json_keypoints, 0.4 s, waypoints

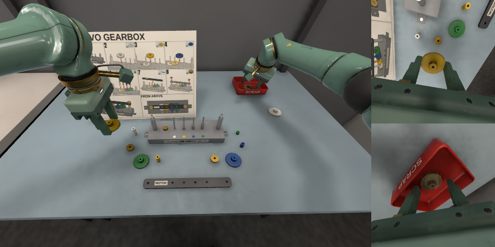R 753 -396 32, 39 -10 -92, 63 75 19, 56. L 497 161 122, 0 0 -100, -99 11 0, 46. Base. Head -8 49. Camera 216 -11 414, 65 -9 -75, -14 -99 0
{"right": {"points": [706.0, -384.7, 141.8, 728.8, -425.2, 24.8, 776.8, -367.8, 39.1]}, "left": {"points": [497.6, 160.5, 242.2, 464.4, 164.7, 122.3, 529.9, 157.1, 122.1]}, "base": [0.0, 0.0, 0.000], "head": [-0.139, 0.854]}

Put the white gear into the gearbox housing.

{"right": {"points": [684.2, -393.1, 195.9, 697.5, -433.3, 76.0, 755.9, -375.0, 92.5]}, "left": {"points": [497.0, 160.8, 242.5, 469.1, 164.4, 122.5, 524.8, 158.0, 122.5]}, "base": [0.1, -0.1, 0.000]}
